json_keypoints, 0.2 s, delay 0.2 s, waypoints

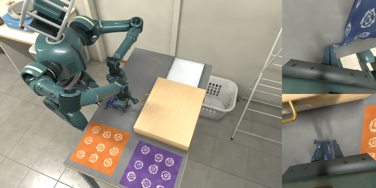R 427 -70 42, 0 0 -100, 6 -100 0, 26. L 293 91 15, -1 1 -100, -56 -83 0, 2. Base. Camera 827 -661 1091, -27 55 -79, 92 38 -5
{"right": {"points": [427.0, -69.7, 162.0, 425.4, -47.0, 42.0, 428.3, -92.8, 42.1]}, "left": {"points": [294.5, 90.4, 135.1, 287.0, 82.5, 15.1, 299.3, 100.5, 15.1]}, "base": [0.0, 0.0, 0.000]}

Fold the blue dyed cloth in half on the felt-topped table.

{"right": {"points": [429.1, -68.0, 140.2, 427.6, -45.4, 20.2, 429.3, -91.3, 20.3]}, "left": {"points": [293.9, 91.2, 134.9, 287.0, 82.7, 15.0, 299.3, 100.5, 14.9]}, "base": [0.4, 0.1, 0.000]}
